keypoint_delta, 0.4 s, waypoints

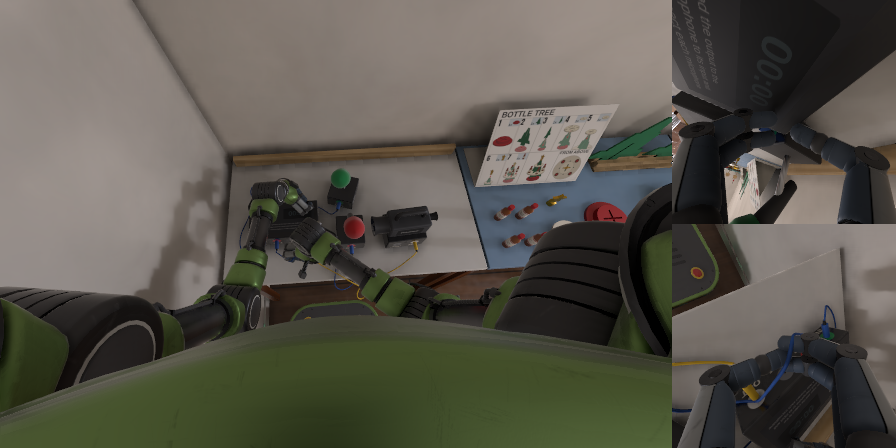R -143 895 234, -58 82 6, -80 -58 18, 0, tips 0 -1 128, 12 3 131, -12 2 130. L -103 909 444, 53 85 2, -37 21 90, 13, tips 0 15 129, 12 -15 130, -12 -15 131. Base. Camera 984, 0 93 37, 100 0 0

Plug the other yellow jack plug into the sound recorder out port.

R496502488504502498496497500t500511493i500490493m500491494 L502512500493505515508494475t500522509i500500501m500500500
